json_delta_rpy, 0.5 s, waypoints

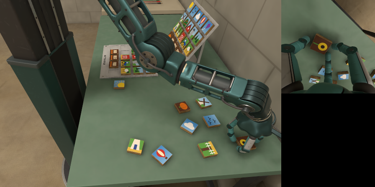R 604 -109 840, 0 -1 -100, -93 -38 0, 53, tips 0 -64 153, 17 10 153, -17 10 153. Base. Camera 338 -499 1378, -14 71 -69, 98 21 1

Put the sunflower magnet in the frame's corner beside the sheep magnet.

{"arm": {"position": {"x": -0.1, "y": -0.6, "z": -2.9}, "rotation": {"roll": 0.0, "pitch": -0.1, "yaw": 0.0}, "grip": 0.33, "thumb": {"thumb_x": 0.0, "thumb_y": 7.0, "thumb_z": 1.0}, "index": {"index_x": 0.4, "index_y": -0.1, "index_z": -0.3}, "middle": {"middle_x": -0.6, "middle_y": 0.8, "middle_z": 0.2}}}
